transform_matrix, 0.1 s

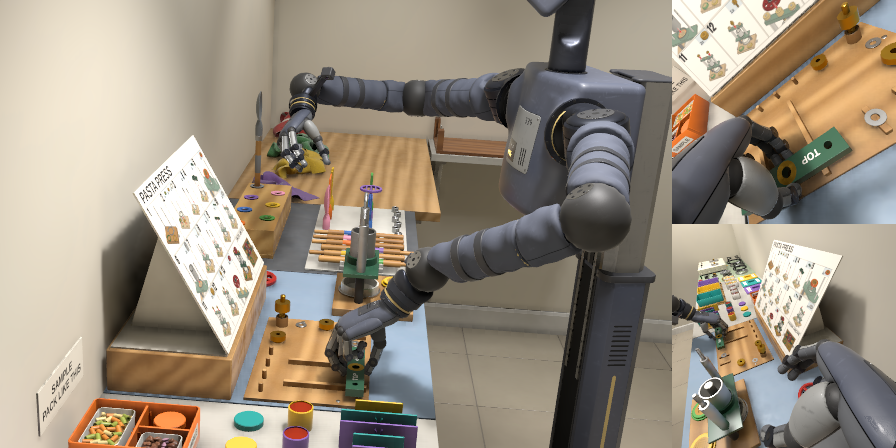R 502 -243 1057, -42 53 -73, 78 62 0, 62, tips 14 8 124, 24 85 125, 6 85 125, -10 40 66, -22 39 60. L 472 287 830, 0 0 -100, -98 19 0, 25, tips 15 -27 124, 23 -68 125, 6 -67 125, -10 -40 64, -21 -39 58. Base. Camera 717 1595 1521, -14 -94 -31, -99 13 6
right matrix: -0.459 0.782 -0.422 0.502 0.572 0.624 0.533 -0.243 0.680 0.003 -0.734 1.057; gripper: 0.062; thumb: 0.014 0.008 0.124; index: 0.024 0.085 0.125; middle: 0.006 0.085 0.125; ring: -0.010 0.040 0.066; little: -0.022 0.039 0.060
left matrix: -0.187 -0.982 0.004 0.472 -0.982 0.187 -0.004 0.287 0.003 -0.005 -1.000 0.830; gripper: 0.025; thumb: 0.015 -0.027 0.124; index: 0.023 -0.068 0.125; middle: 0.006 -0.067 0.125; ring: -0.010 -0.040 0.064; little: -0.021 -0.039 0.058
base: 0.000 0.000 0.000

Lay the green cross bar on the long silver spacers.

right thumb: 0.015 0.007 0.124; little: -0.021 0.040 0.059
left matrix: -0.187 -0.982 0.004 0.472 -0.982 0.187 -0.004 0.287 0.003 -0.005 -1.000 0.840; gripper: 0.010; thumb: 0.016 -0.046 0.118; index: 0.023 -0.057 0.122; middle: 0.005 -0.058 0.121; ring: -0.010 -0.040 0.061; little: -0.020 -0.039 0.056
